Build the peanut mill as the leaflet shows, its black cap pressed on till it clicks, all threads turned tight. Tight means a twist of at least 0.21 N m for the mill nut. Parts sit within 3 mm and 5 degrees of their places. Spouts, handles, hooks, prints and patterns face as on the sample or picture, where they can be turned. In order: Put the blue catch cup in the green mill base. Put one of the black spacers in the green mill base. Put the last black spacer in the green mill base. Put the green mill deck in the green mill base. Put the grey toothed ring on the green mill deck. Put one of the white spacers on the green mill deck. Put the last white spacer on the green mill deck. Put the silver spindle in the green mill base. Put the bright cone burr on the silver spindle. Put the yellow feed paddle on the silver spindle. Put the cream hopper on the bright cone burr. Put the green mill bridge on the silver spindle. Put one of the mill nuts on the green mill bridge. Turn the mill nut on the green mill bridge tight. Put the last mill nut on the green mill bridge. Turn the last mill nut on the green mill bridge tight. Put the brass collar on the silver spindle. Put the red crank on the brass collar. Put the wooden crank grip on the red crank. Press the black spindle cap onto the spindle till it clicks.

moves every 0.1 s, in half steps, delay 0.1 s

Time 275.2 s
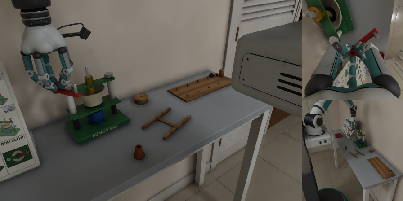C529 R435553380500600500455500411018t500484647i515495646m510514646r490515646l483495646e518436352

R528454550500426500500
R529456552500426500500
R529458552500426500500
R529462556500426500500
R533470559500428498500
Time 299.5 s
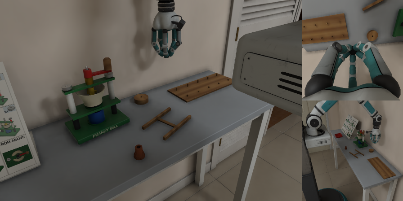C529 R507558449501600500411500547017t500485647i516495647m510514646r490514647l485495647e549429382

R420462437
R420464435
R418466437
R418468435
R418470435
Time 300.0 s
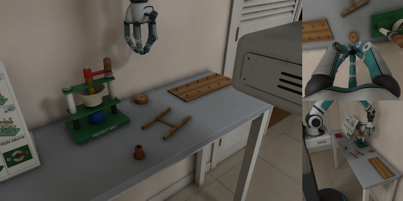C529 R485549432501600500411500547017t500485647i516495647m510514646r490514647l485495647e541425372

R420470435
R418472437
R418476435
R418482433
R420490435
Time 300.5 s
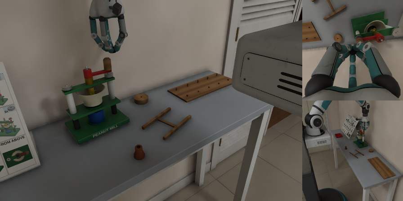C529 R462542414501600500411501547017t500485647i516495647m510514646r490514647l485495647e533427364

R427500440
R450514458
R476526478
R494528495
R502520500
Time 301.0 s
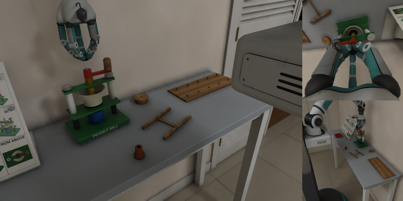C529 R447546403501600500411501546017t500485647i516495647m510514646r490514647l485495647e525433361

R504510500
Ri488505493m491490493l512504493
hold
hold
hold
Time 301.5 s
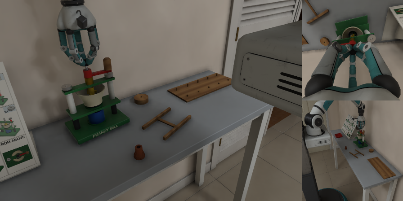C529 R447548403500600500411500546017t500485646i516495646m510515646r490514647l485495647e525433362

hold
R506496501
hold
hold
R504498500
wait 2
R504500500
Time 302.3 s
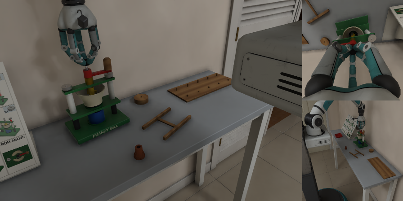C529 R448548404500600500411500546017t500485646i516495646m510515646r490514647l485495647e525433362

R504502500i488503493m493489493r508489492l512505493
R504506500
R504508500
R504508498
R502508498
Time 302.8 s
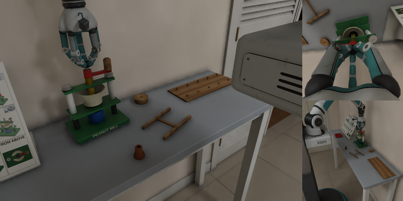C529 R448550404500600500411500547017t500485646i516495646m510514646r490514646l485496647e525434362

R502510500
R502508500
hold
hold
R504504500t500513492i482506489m488484489r512483488l519506488
R504508500t500521486i473509480m482477480r517475479l528509479
